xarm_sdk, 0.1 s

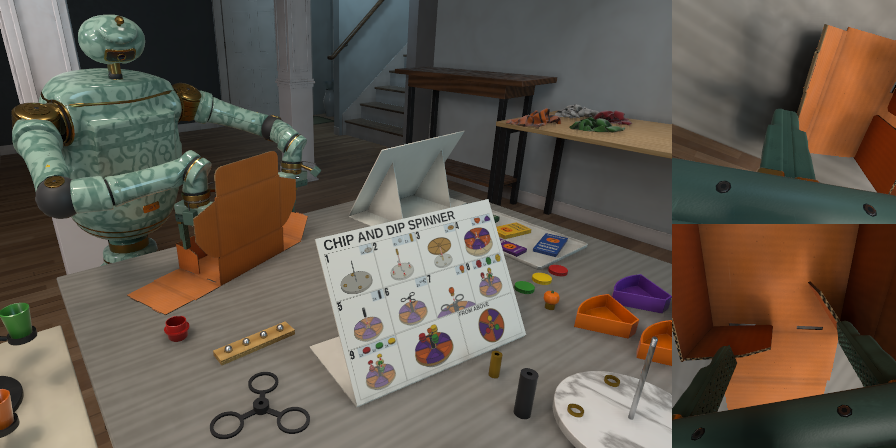R 494 -104 86, 1 0 -100, 98 22 1, 92. L 501 261 73, 0 -12 -99, -4 -99 12, 0. Base. Camera 1380 -861 617, -49 78 -39, 85 53 -1
right.set_servo_cartesian([494.0, -104.1, 86.2, 179.4, -0.1, 102.8])
right.set_gripper_position(708)
left.set_servo_cartesian([500.6, 261.0, 72.7, 173.3, -0.1, -2.4])
left.set_gripper_position(0)
base.move(0.0, 0.0, 0.0)

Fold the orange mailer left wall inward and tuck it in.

right.set_servo_cartesian([492.1, -104.5, 71.9, 180.6, -0.4, 102.8])
right.set_gripper_position(723)
left.set_servo_cartesian([501.1, 224.7, 64.0, 163.7, -0.2, -2.8])
base.move(0.0, -0.1, -0.1)
